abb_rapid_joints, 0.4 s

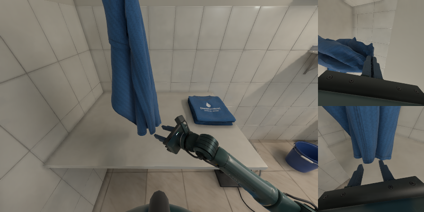R joints 23 31 -44 123 -153 49 2, 461 -8 1005, 63 66 -41, 76 -61 20, 45. L joints 146 15 -87 55 -97 92 -58, 525 128 1589, 86 7 -50, 50 -14 85, 4. Torso joints 457. Base. Head 0 36. Camera 117 0 1400, 81 0 -59, 0 -100 0
T_ROB_R: MoveAbsJ [22.6,30.8,-43.8,123.4,-153.0,48.8,2.1], vmax, fine, tool0;
T_ROB_R: g_MoveTo 44.6;
T_ROB_L: MoveAbsJ [146.0,15.3,-87.0,55.4,-97.2,91.7,-58.2], vmax, fine, tool0;
T_ROB_L: g_MoveTo 3.6;
Set_torso [456.9];
Set_base [0.0,0.0,0.0];
Set_head [0.1,36.0];

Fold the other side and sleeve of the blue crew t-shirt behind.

T_ROB_R: MoveAbsJ [18.6,22.5,-40.8,124.7,-162.2,56.8,12.3], vmax, fine, tool0;
T_ROB_L: MoveAbsJ [146.0,15.4,-87.0,55.6,-97.3,91.6,-58.0], vmax, fine, tool0;
T_ROB_L: g_MoveTo 1.0;
Set_base [0.2,0.1,0.0];
Set_head [0.2,36.1];
